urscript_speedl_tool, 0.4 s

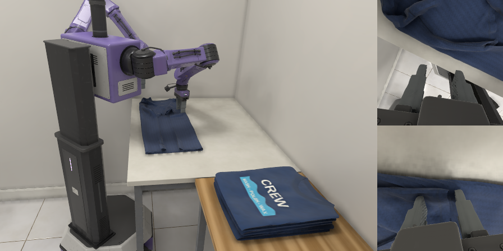R -13 606 1475, 0 100 0, 49 0 -87, 44. L -248 476 1485, 0 100 0, 47 0 -88, 40. Base. Camera 638, 2 44 90, 100 -6 0

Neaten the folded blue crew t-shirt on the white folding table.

speedl(in_tool([0.001, -0.003, 0.012, 0.00, -0.01, 0.00]), a=5) # right
rq_move(182) # right
speedl(in_tool([0.000, 0.000, 0.000, 0.00, 0.00, 0.00]), a=5) # left
rq_move(146) # left
set_base([0.000, 0.000, 0.000])
